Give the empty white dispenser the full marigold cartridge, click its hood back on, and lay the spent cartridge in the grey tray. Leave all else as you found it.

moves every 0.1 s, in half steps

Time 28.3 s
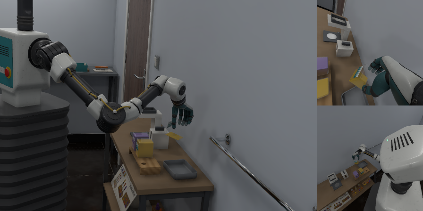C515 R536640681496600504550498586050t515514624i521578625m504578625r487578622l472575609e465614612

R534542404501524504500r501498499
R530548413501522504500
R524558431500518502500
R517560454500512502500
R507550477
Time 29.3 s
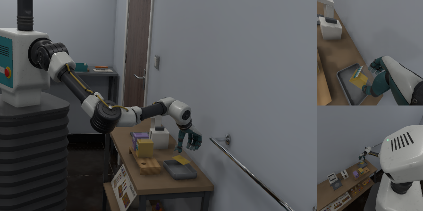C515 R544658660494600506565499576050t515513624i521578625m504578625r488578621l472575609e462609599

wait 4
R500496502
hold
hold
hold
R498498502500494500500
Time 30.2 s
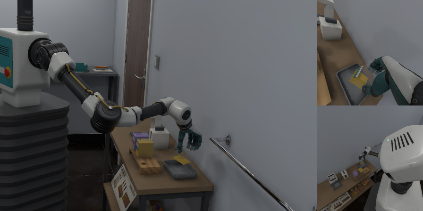C515 R544658661494600506565500576050t515513624i521578625m504578625r488578621l472575609e462610600

R497502504500486500500
R497504506500476500500
R499506508500470500500
R499506506500466500500
R499508508500464500500
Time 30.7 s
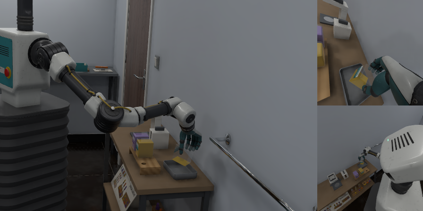C515 R544660662492600505547500588050t515513624i521578625m504578625r488578621l472575609e464611606

R497508508500468498500
R497512508500476500500
R496524501500486500500
R496536501
R496538499
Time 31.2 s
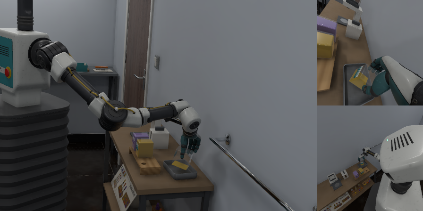C515 R544665663492600503530499595050t515513624i521578625m504578625r488578621l472575609e467613614

R498528500
R498512500
hold
R496498501
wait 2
Rt500506500i500497500m500498500r500499500
Rt501500500i500500501m500499500r500499500
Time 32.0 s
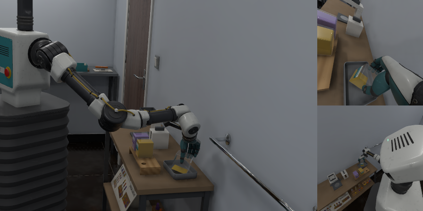C515 R544670663492600503530499595050t515513624i521578625m504578625r488578621l472575609e466614616

Rt500498500i500502500m500502500r500502500l500502500
Rt500496500i500504500m500505500r500505500l500505500
Rt500493500i500508500m500509500r500509500l500512500
Rt500495500i500507500
Rm500504500l501506500
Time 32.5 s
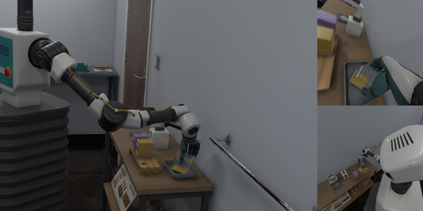C515 R544671663492600503530499595065t516506625i521586626m504586625r488586621l472586610e466614616

Rl501502500
Rr499501501l500502500
Rt499501500
hold
hold
R498474500
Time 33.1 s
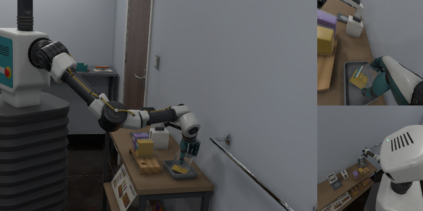C515 R544671663492600503530499595066t515506625i521587625m504587625r487588622l473588609e466614616

R498448500
R496422499
R492408501500498500500
R479400507500492498500
R460404515499484496500
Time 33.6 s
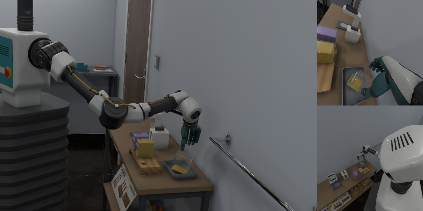C515 R543652663493600503528499596065t515507625i521587625m504587625r487588622l473588609e468608608

R436436525499474492500
R419472533499468490500
R410500536501464490500
R410512536501462490500
R410520538499462490500
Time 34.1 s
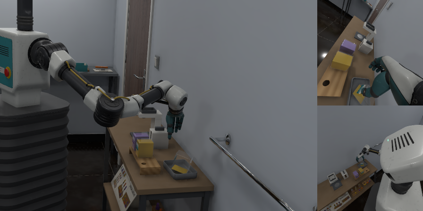C515 R524646671501600502501498600065t515507625i521587625m504587625r487588622l473588609e464602595

R408522538499462490500
R412520536501464490500
R421516533501466492500
R440512526499474494500
R461508517501484496500
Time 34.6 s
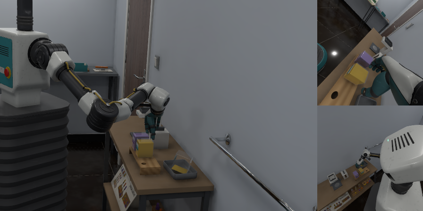C515 R504651679509600503471500596065t515507625i521587625m504587625r487588622l473588609e459607594

R479502509500492498500
R489500505
R495498503500498500500
hold
hold
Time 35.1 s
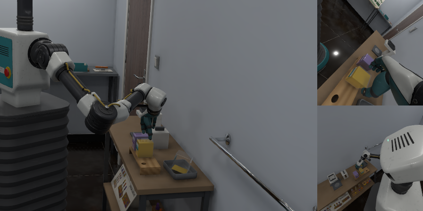C515 R501652680510599503467500594065t515507625i521587625m504587625r487588622l473588609e458609594

hold
hold
R493510505500504500500t500502500i500499500m500499500r500497500l500499500
R489524509500508500500t501508500i500495500m500498500
R489536507t500503500i500498500m500499500
R494542503t501510500i500494500m500496500
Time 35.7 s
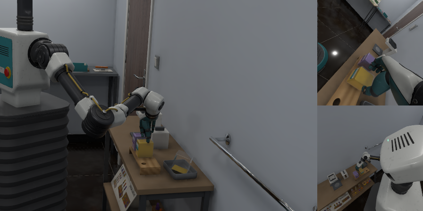C515 R500657681509599503471500596058t515512625i521584625m504586625r487585622l474584611e456613595

R498538502t500498500i500501500m500499500
R498528502t500497500i500501500
R498514502t499495500
Rt500497500
Rt500499500
Rt500505500i500495500m500495500r500495500l499501499
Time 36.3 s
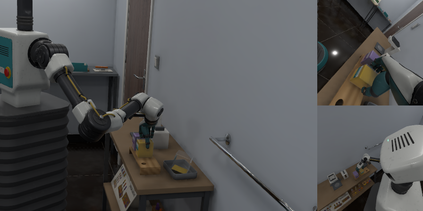C515 R500663681510599503471500596060t515509625i521584625m504584625r487585622l474584611e453618597

Rt500510500l499495499
Ri500495500m500495500r500495500
R500496502t500499500i500495500m500499500r500495500
Rt500505499i500497500m500498500r500495500l500498499
Rt501513498i500494499m500497499r500498499
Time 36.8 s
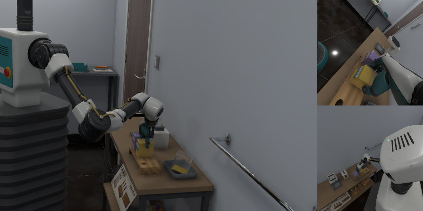C515 R500663681510599503471500596052t515512625i521579626m504579625r487578622l473578610e453618597

Rt501521497i500492499m500495499r501498499
Rm500496499
Rt500520497i500489499m500494499l500498500
Rr500498500
hold
Rl500501500
R498484502
R498462502
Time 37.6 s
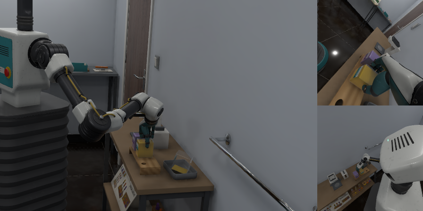C515 R500662681510599503471500596049t516515625i521579626m504579625r487579622l473577609e453618597

R499432506
R498404512
R498392532
R498400556
R499422581
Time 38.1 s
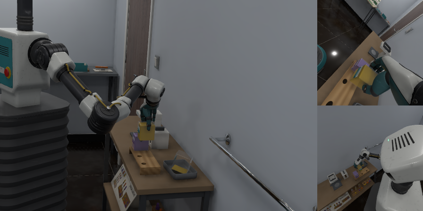C515 R500641686510599503471500596049t515515625i521579626m504579625r487579622l473577609e460611600

R498446597
R497464605
R498470613
R498472615
R496472617
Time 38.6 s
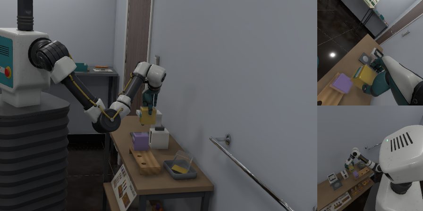C515 R500632710509600503471499596049t515515625i521579626m504579625r487579622l473577609e457627645

R496472617
R496472617
R496472617
R496472617
R495474619
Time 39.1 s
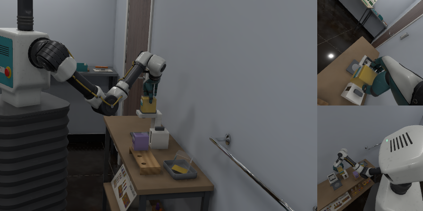C515 R499626743509600503470500596049t515515625i521579626m504579625r487579622l473577609e450618680

R498476617
R498482613
R498496599
R497512576
R498522542
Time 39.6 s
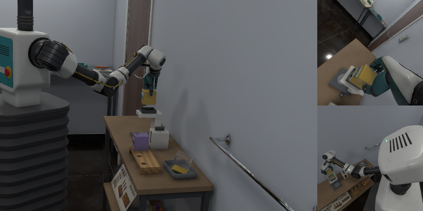C515 R499624769509600502470500595049t515515625i521579626m504579625r487579622l473577609e448601697

R500526514
R500526500
R498518498
R498508500
hold
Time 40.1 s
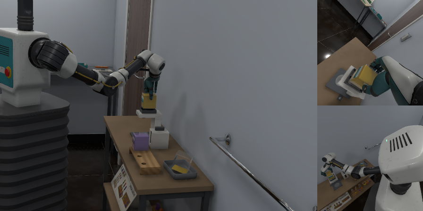C515 R499630771509600503471500596049t515515625i521579626m504579625r487579622l473577609e447602697

hold
R496494499
hold
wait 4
R496494497
hold
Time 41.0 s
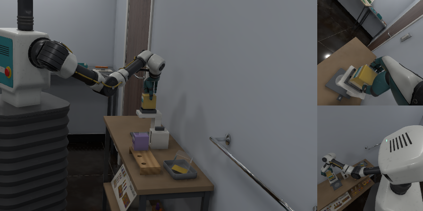C515 R499630771510599503471500596049t515515625i521579626m504579625r487579622l473577609e447602697

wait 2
R496496499
R494496497498500502500
R494498497
R496500497498500502500
R496506497t499520496m501494499
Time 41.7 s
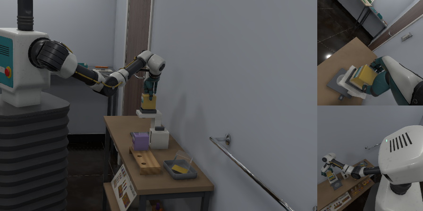C515 R499630771509600502471501596049t515515625i521579626m504579625r487579622l473577609e447602697

R496506499
R496508499
R496506499
R496508499
R496506499
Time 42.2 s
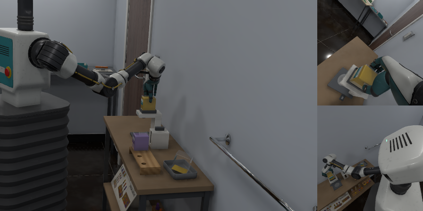C515 R499634770508600502471501596049t515515624i521579626m505579625r487579622l473577609e447603697

R496506499
R496506499
R496506499
R496494499
hold
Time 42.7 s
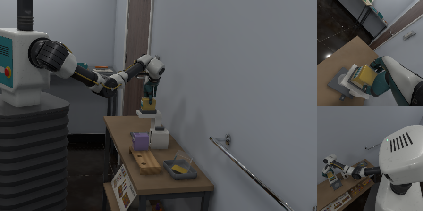C515 R499636770508600502471501596049t515515624i521579626m505579625r487579622l473577609e447604696

hold
Rt501520497
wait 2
Rt501519497i499490498
R496496499t500509499i500495500m500497500r500499500
Rt500499500i500501500m500501500r500501500
Rt500498500i500502500m500502500r500503500l500503500
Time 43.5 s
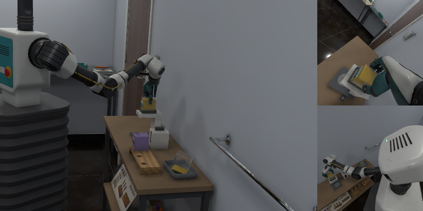C515 R499635770508600502471501596051t515514625i521579626m505579626r487579622l473577609e447604696

Rt500496500i500504500m500504500r500505500l500505500
Rt500492500i500508500m500508500r500507500l500508500
Rt500493500i500506500m500506500l500507500
R498498500t500497500i500503500
hold
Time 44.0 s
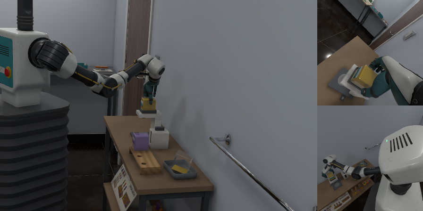C515 R499636770508600502471501596066t515506625i521587626m505587625r487587622l472587610e447603697

Rl500503500
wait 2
R496474499m499500500
R496450499
R498422498
R501412490t500504500i500496500m500495500r500495500l500496500
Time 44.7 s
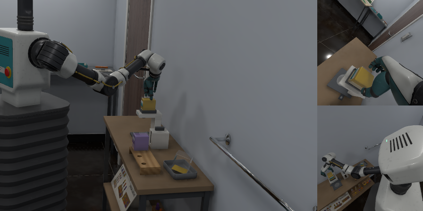C515 R499627770508600502471501596065t515507625i521587626m504587625r487587622l472589609e448601697

R512424471502500500500
R523450451t500504500i500496500m500495500r500495500l500496500
R536494430502500500500t500504500i500496500m500495500r500496500l500496500
R542530417504500501500i500495500l500496500
R543558413t500504500
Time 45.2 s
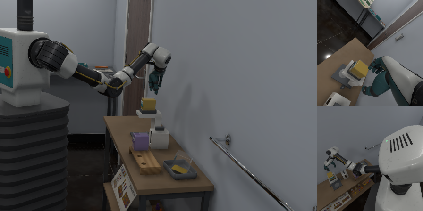C515 R506620757508600504471499596052t515512625i521580626m504579625r487580622l472582609e455604690

R542566419502500500500t500502500i500499500
R537576426502502498500t500508499i500496499m500497499
R531584440504502499500t500502500i500498500m500499500
R521592454t500499500i500501500
R512592469t500497500i500502500m500501500
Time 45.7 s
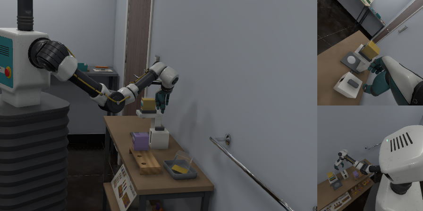C515 R516641740509599507471496596045t515517624i521577626m504577625r487579622l472581609e458616673

R504574484m500501500
R501550494
R498522500
hold
hold
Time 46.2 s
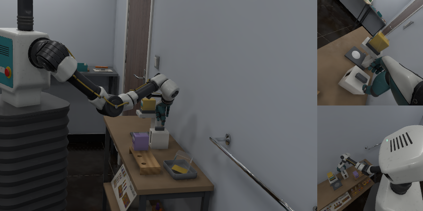C515 R517653738509599507471496596048t515515624i521578625m504578625r487579622l472581609e457619671

R496496499
hold
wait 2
R498514502500502500500t500505500i500495500m500495500r500495500l500495500
R497532504500504500500
R497542504500504500500t500505500i500495500m500495500r500495500l500495500
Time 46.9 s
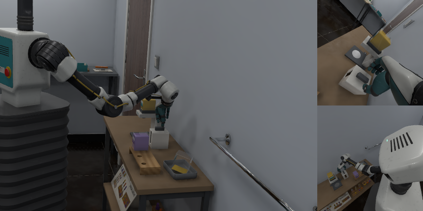C515 R517656738508599506473496596041t515518624i521575625m504575625r487576622l472577609e456619671

R498534502t500504500i500495500m500495500r500495500l500495500
R498518500t500504500
Rt500501500i500499500m500499500
Rt500507499i500497500m500498500
Rt500501500i500499500m500499500r500494500l500494500
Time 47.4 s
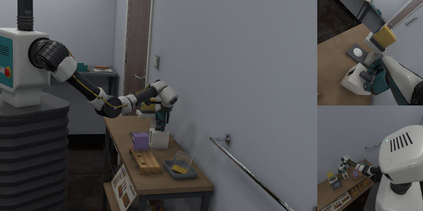C515 R517661738509599507474496596032t515523624i521570625m504570625r488571622l472572609e456620671

Rt500507499i500496499m500497499
Rt500503500i500495500m500495500r500494500l500495500
Ri500496500r500494500l500494500
Rt500502501i500497501m500496501r500494500l500494500
Ri500496500m500495500r500494500l501494500
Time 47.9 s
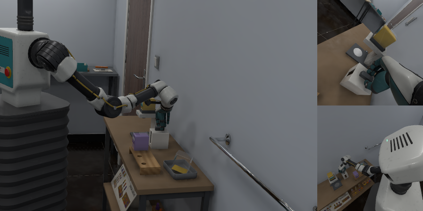C515 R517661738509599507474496596021t515529624i521564625m504564625r487561622l472563609e456620671

Rt500503500i500495500m500495500r500494500l501494500
Rt500505500i500494500m500494500r500494500l500494500
Rt500505500i500495500m500495500r500494500l500494500
Rt500501500i500499500m500499500r500498500l500498500
Rt500508497i500496498m500498498l500501500
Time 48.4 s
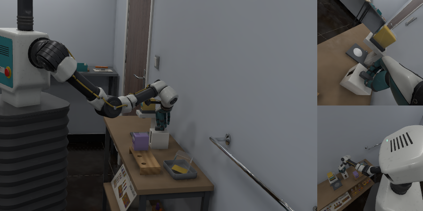C515 R517661738509599507474496596014t515531625i521559626m504559626r487553622l472555609e456620671

Rt501516495i499493497m500496498
Rt502519493i499491496m501495497
hold
R496496499t502518494i500489496m501493497r500499500l500498500
hold
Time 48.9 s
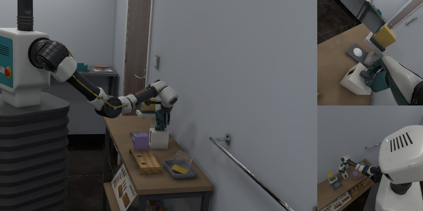C515 R517662738509599507474496596011t516534624i521560625m504559625r487553622l472555610e456620671

hold
hold
R498474500
R498448500
R498416502
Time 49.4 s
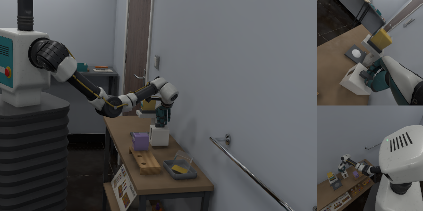C515 R517655738509599507474496596011t516533624i522559625m505559625r487553622l472554609e456619671

R496398501
R496382499
R496380499
R498380500
R498382502
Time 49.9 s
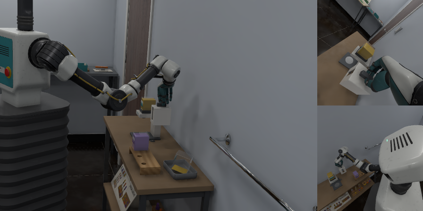C515 R517627738509599507474496596011t516533624i522559625m505559625r487553622l472554609e461613673

R493382505
R488382514
R476398539
R464418566500498500500
R451450588
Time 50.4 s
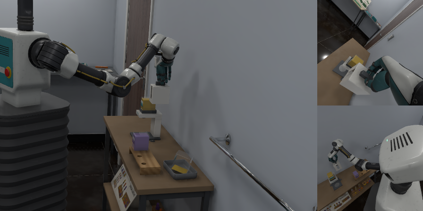C515 R514604745509599507473496596011t516533624i522559625m505559625r487553622l472554609e463599684

R446474597500498500500
R446490599500498500500
R451494588500498498500
R463496565500498498500
R476498539
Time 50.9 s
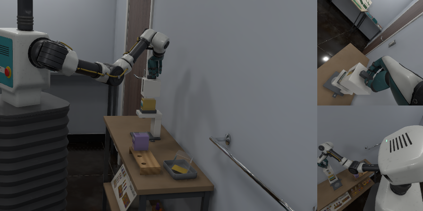C515 R501601769509599506471496596011t516533624i522559625m505559625r487553622l472554609e453590699

R487496520
R490496511
hold
hold
hold
hold
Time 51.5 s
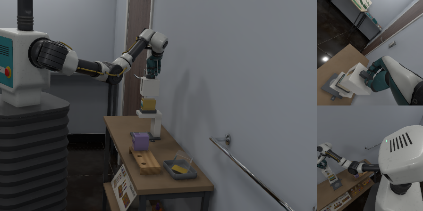C515 R500601771509599507471496596011t516533624i522559625m505559625r487553622l472554609e452589700

hold
R496518497502498500500
R497542494
R497564495502498500500
R496570497
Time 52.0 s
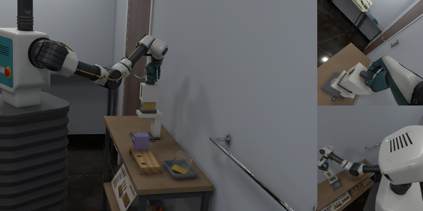C515 R500611771508599508470495595011t516533624i522559625m505559625r487553622l472554609e451594698

R496562499
R496544499
R496522499
hold
hold
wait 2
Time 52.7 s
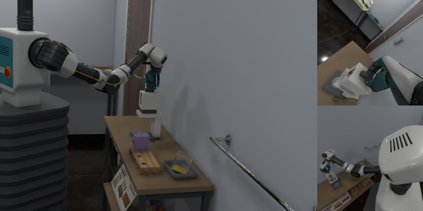C515 R500619770508599508470495595011t516533624i522559625m505559625r487553622l472554609e450600697

R496498501
R496502501
R496506501
R496508499
R496508499
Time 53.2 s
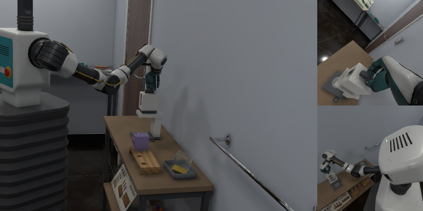C515 R500621771508599508470495595011t516533624i522559625m505559625r487553622l472554609e450600697

R496508499
R496508499
R496508499
R496508499
R498508500
